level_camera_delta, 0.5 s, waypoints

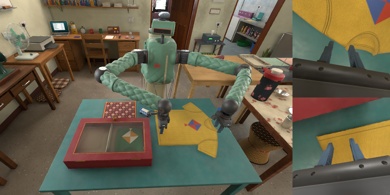R 119 745 583, 0 100 1, -5 -1 100, 42. L 513 747 601, 0 100 0, -5 0 100, 39. Base. Camera 813, 2 63 78, 100 -3 0

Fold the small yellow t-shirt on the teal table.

R497553498500501499500 L498550499501500501500 B500500500
